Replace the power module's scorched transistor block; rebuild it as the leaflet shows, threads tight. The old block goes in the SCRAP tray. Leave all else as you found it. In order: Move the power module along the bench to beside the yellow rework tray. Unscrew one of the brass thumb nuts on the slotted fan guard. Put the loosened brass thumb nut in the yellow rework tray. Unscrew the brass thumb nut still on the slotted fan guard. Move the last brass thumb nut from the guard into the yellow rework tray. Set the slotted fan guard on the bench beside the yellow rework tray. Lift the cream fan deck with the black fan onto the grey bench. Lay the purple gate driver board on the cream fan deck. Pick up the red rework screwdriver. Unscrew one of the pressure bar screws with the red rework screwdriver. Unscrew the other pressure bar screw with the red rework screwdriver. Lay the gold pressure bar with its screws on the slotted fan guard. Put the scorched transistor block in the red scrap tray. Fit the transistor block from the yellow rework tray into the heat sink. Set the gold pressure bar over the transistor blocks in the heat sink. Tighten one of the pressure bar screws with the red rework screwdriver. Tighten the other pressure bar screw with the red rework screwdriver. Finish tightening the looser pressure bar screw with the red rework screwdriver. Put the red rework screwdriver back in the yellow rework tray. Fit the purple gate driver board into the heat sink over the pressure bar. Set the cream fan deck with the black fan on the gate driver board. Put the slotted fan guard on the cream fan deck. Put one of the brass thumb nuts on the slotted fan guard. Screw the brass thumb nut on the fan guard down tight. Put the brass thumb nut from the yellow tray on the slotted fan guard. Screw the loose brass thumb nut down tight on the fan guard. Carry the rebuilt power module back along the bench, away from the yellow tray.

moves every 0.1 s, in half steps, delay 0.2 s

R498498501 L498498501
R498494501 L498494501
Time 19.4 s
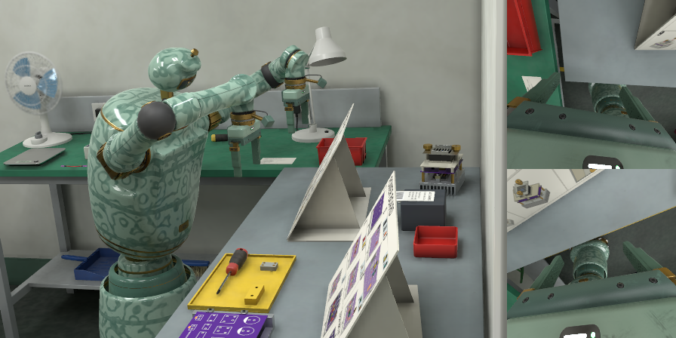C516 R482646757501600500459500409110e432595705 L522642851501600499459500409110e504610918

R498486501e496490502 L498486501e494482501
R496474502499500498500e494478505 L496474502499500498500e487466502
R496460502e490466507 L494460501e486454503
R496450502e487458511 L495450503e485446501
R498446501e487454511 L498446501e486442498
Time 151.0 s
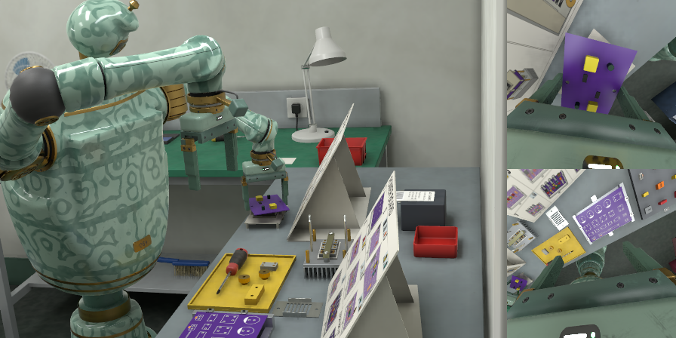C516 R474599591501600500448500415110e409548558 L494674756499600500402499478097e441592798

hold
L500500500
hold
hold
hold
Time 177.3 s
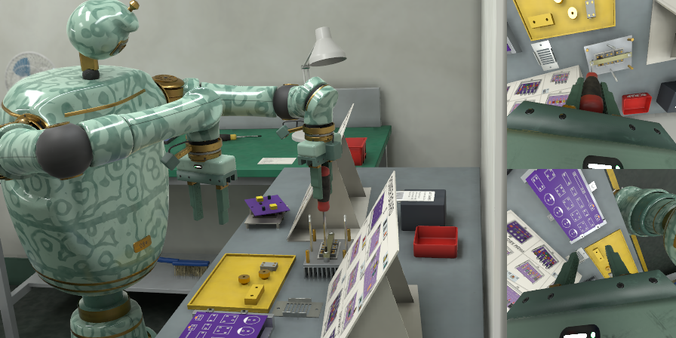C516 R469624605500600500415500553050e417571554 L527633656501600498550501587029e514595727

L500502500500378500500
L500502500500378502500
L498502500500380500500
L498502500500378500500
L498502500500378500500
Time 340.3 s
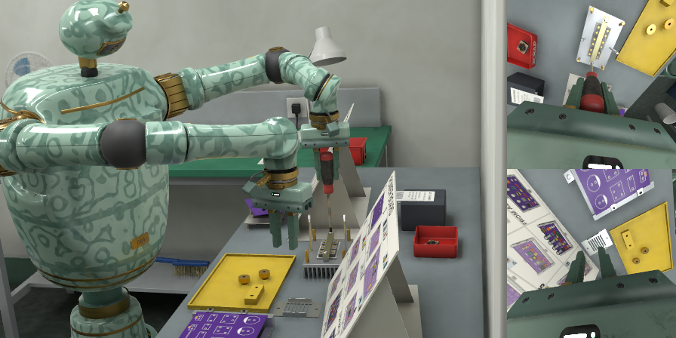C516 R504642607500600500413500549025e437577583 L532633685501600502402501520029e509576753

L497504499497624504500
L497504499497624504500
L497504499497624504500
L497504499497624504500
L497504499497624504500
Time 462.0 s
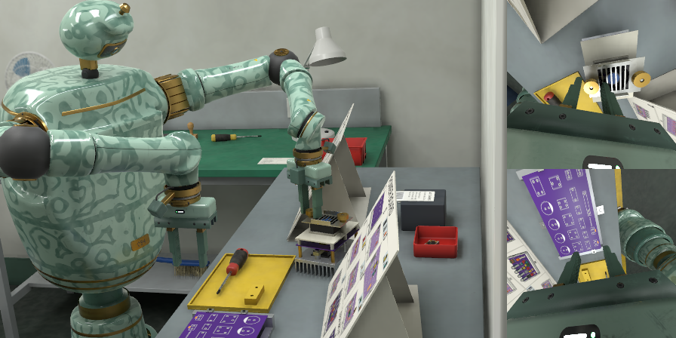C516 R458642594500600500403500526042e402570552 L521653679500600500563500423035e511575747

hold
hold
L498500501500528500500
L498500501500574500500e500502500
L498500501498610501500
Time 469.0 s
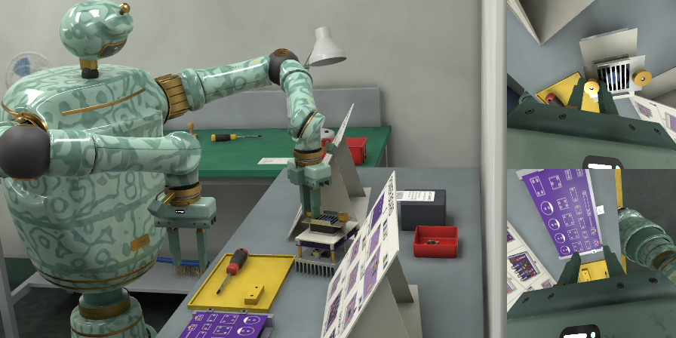C516 R458642594500600500403500526042e402570552 L521653679500600500556500417025e511576747

L498500501500574500500
L498500501500610500500
L498500501498620501500
L498500501499622503500
L498500501499624503500e500510500
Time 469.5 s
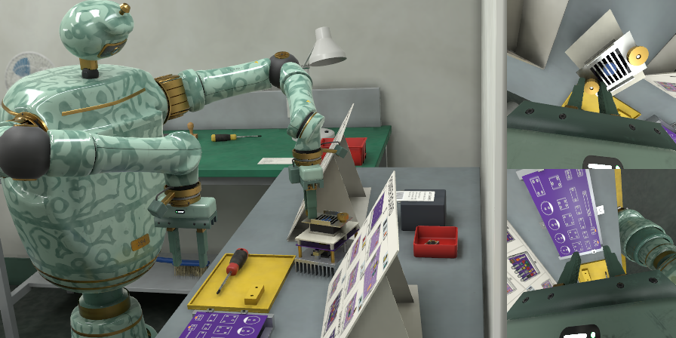C516 R458642594500600500403500526042e402570552 L521653679500600500502500400025e511578748

L500500500499624503500
L500500500499622503500
L498500501499622503500
L498500501499624503500
L498500501499624503500
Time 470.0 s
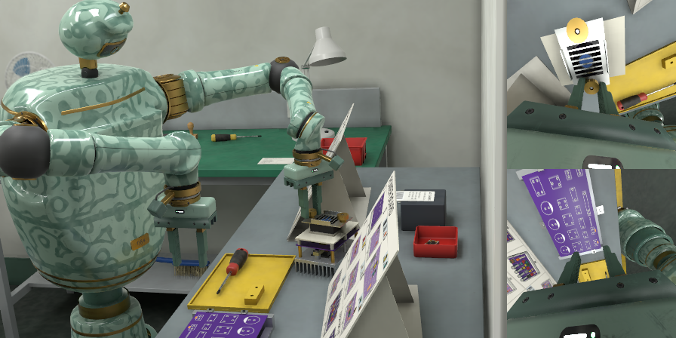C516 R458642594500600500403500526042e402570552 L521653679500600500411500454025e511581749

L497500499499624503500
L497500499499622503500
L497500499500624504500e500506504
L498500501500622504500
L498500501500622504500
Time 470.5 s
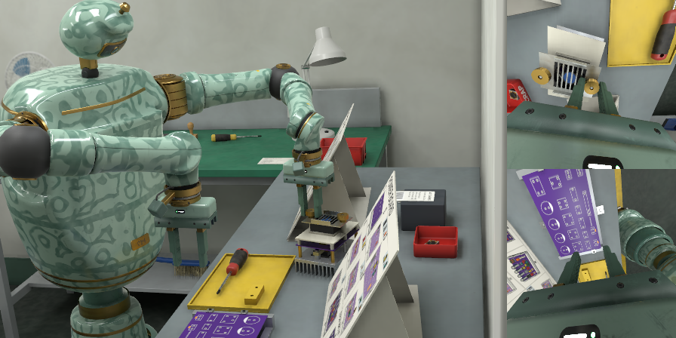C516 R458642594500600500403500526042e402570552 L521653679501600500419501559025e510586750

L498500501499622503500
L498500501499624503500
L498500501501598502500
L498500501500550500500
L498500501500514500500
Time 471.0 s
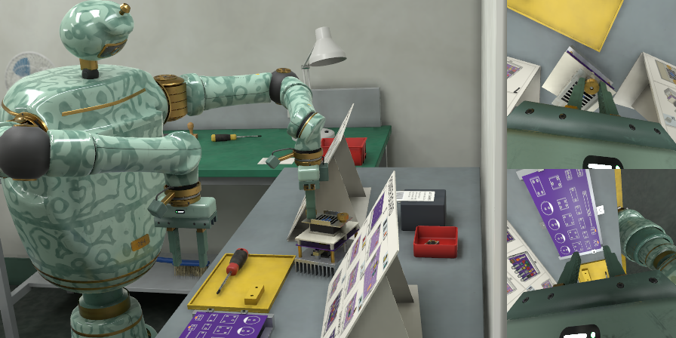C516 R458642594500600500403500526042e402570552 L521653679500600500516500599025e510589751

hold
hold
L498500501500522500500
L498500501501542502500
L498500501501552502500
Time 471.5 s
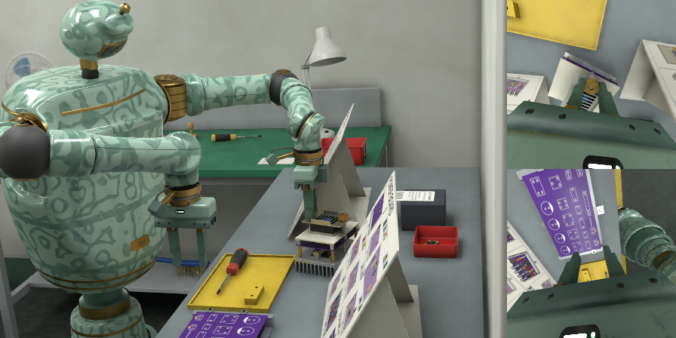C516 R458642594500600500403500526042e402570552 L521653679500600500529500596025e510590751

L498500501500552500500
L498500501498552501500
L500500500498548501500
L500500500500530500500
hold
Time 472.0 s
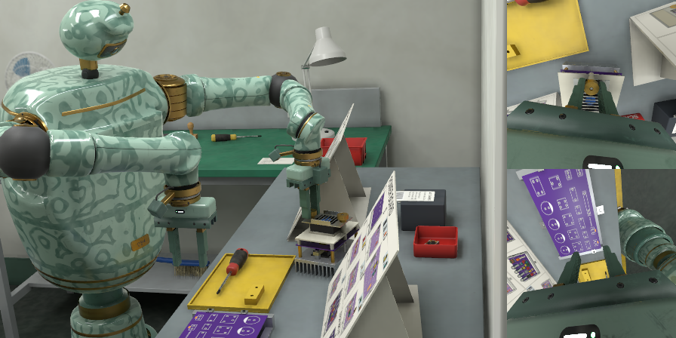C516 R458642594500600500403500526042e402570552 L521653679500600500568500573024e510591751

hold
L500500500500520500500
L500500500500534500500
L500500500500528500500
hold
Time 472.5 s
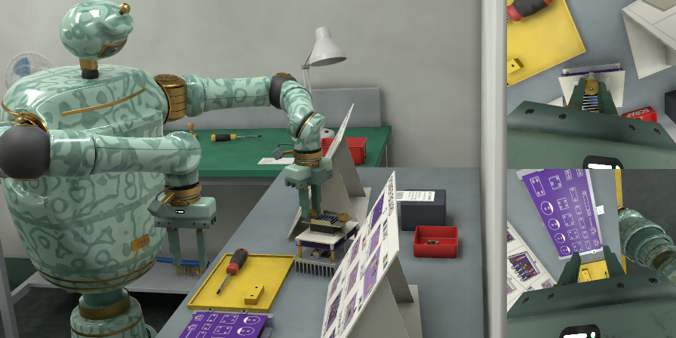C516 R458642594500600500403500526042e402570552 L521653679500600500579500561023e510592751

hold
L498500501500522500500
L498500501500538500500e500496500
L498500501500530500500
hold
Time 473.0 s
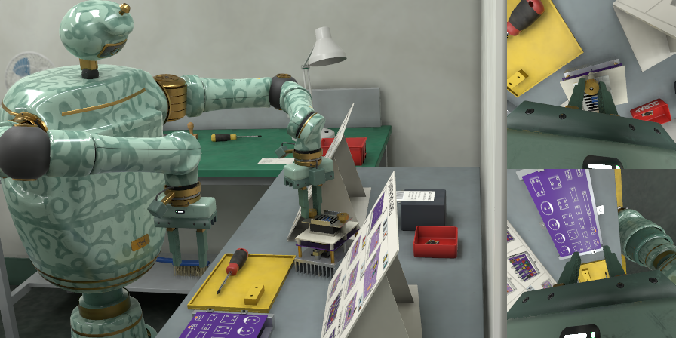C516 R458642594500600500403500526042e402570552 L521653679500600500588500547023e510592751

hold
hold
L499500498498522501500
L499500498498538501500
L497500499500532500500
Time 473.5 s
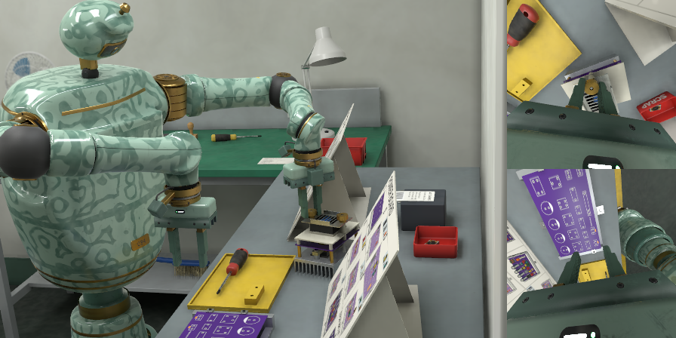C516 R458642594500600500403500526042e402570552 L521653679500600500592500539023e510592751

hold
hold
hold
L497498499500502500517
hold
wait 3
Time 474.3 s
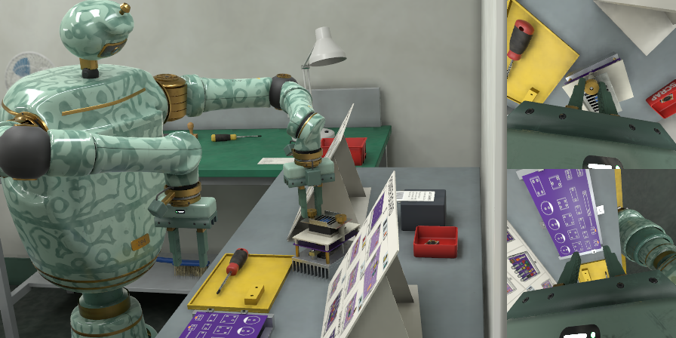C516 R458642594500600500403500526042e402570552 L521653679500600500597500523023e510592751

hold
L500494500
L501472502
L500444500500498500500
L502422495500490500500
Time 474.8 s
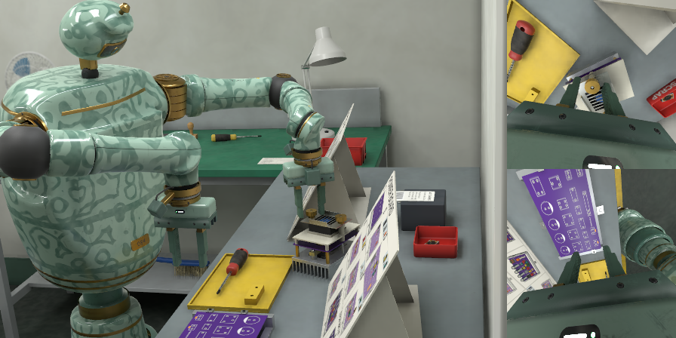C516 R458642594500600500403500526042e401570552 L521652679500600500598500522040e510592751

L502416486499474498500
L507440468498438496500
L510468453497406495500
L512490443497388495500
L513496440495384494540
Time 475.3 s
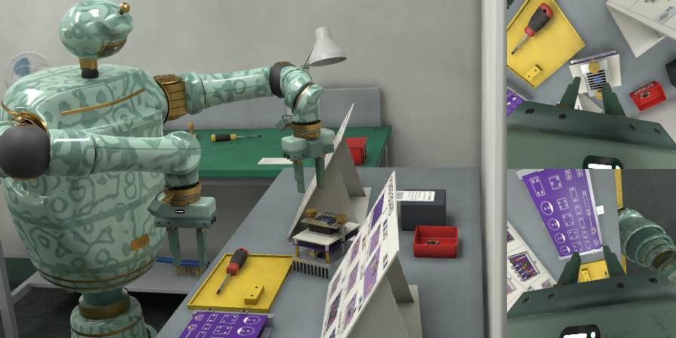C516 R458642594500600500403500526042e402570552 L522636675502600499586499552040e511584748

L514498442495384494540e511470444
L512498443492384493534e508468443
L512498443490384494500e505472446
L512500443488384494500e502474445
L512500443488384494500
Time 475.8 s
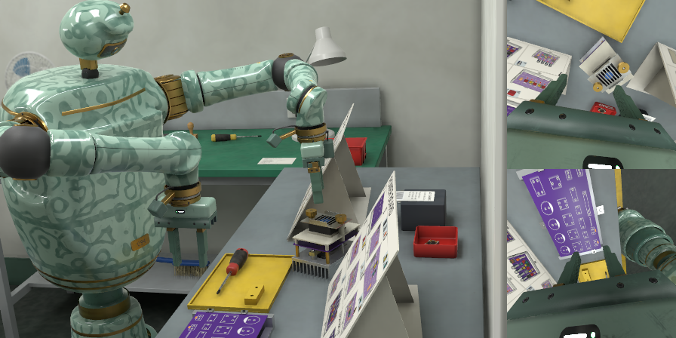C516 R458642594500600499403500526042e402570552 L525635659507600498498502600086e514577734

L511498441486384494500
L511498441484384494500
L512498443482384495500
L512498443482384495500
L512498443480386496500
